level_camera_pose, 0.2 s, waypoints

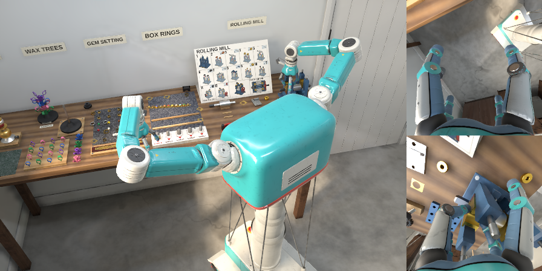R 406 1145 1664, -1 100 1, 100 1 -8, 23, tips 0 -17 122, 76 0 122, 0 19 122, -75 0 122. L -304 1025 1088, -1 100 0, 82 0 58, 126, tips 0 73 123, 73 0 123, 0 -73 123, -73 0 123. Base. Camera 1252, -3 67 74, 100 5 0
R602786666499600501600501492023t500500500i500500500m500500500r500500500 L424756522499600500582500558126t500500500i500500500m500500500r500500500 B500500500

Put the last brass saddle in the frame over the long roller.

R602787666499600500600501492034t500493500i503500498m500507501r497500498 L424756522500600500582500558126
